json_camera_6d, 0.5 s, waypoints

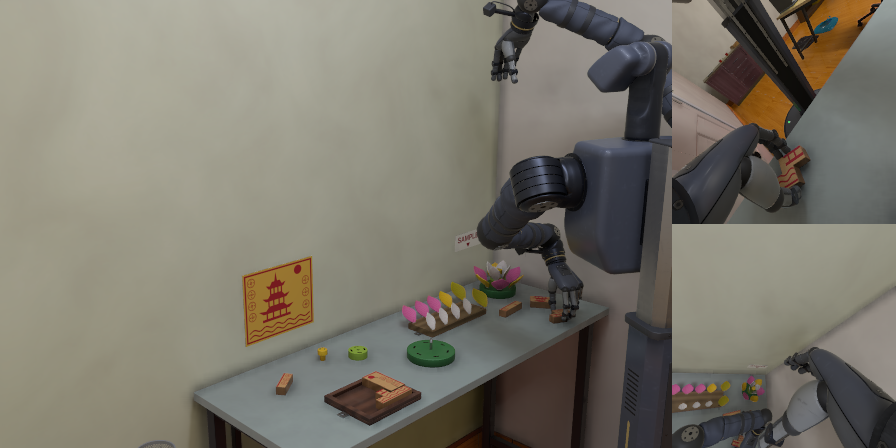R 439 -380 1899, 2 97 26, -20 -25 95, 96, tips 15 -12 123, 21 106 124, 4 106 125, -13 107 122, -28 104 102. L 636 249 2072, 2 97 26, -32 -24 92, 46, tips 15 -15 125, 24 -76 126, 6 -75 125, -10 -40 66, -21 -39 60. Base. Camera 1509, -2 -97 -26
{"right": {"position": [0.439, -0.380, 1.899], "rotation": [-0.980, 0.066, -0.187, -0.198, -0.249, 0.948], "gripper": 0.096, "thumb": [0.015, -0.012, 0.123], "index": [0.021, 0.106, 0.124], "middle": [0.004, 0.106, 0.125], "ring": [-0.013, 0.107, 0.122], "little": [-0.028, 0.104, 0.102]}, "left": {"position": [0.636, 0.249, 2.072], "rotation": [-0.946, 0.098, -0.308, -0.323, -0.240, 0.915], "gripper": 0.046, "thumb": [0.015, -0.015, 0.125], "index": [0.024, -0.076, 0.126], "middle": [0.006, -0.075, 0.125], "ring": [-0.010, -0.040, 0.066], "little": [-0.021, -0.039, 0.060]}, "base": [0.000, 0.000, 0.000]}

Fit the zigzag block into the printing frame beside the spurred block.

{"right": {"position": [0.439, -0.380, 1.899], "rotation": [-0.980, 0.066, -0.187, -0.197, -0.250, 0.948], "gripper": 0.096, "thumb": [0.015, -0.012, 0.123], "index": [0.021, 0.106, 0.124], "middle": [0.004, 0.106, 0.125], "ring": [-0.013, 0.107, 0.122], "little": [-0.028, 0.104, 0.102]}, "left": {"position": [0.633, 0.224, 2.063], "rotation": [-0.946, 0.098, -0.308, -0.323, -0.241, 0.915], "gripper": 0.028, "thumb": [0.016, -0.029, 0.123], "index": [0.023, -0.068, 0.125], "middle": [0.007, -0.068, 0.124], "ring": [-0.010, -0.040, 0.063], "little": [-0.020, -0.039, 0.057]}, "base": [0.000, 0.000, 0.000]}
